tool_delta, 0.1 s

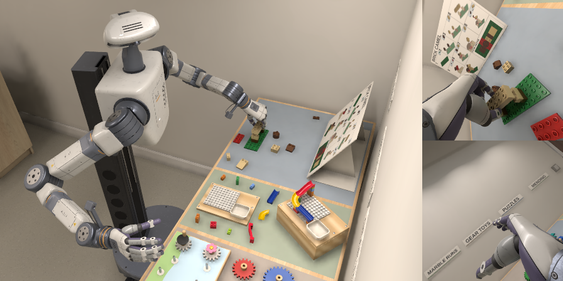R -180 878 664, 97 -9 21, 16 -39 -91, 96, tips 15 -12 123, 21 106 124, 4 106 125, -13 107 122, -28 104 102. L 173 1129 1438, 15 93 32, -90 0 43, 15, tips 15 -25 124, 16 -66 125, 7 -45 63, -10 -43 56, -22 -42 51. Base. Camera 1206, -3 64 76, 100 4 0

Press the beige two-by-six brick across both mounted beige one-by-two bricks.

R500500500 L501500503500500500485t502480495i502520494m500500500r500500500l501501501 B500500500
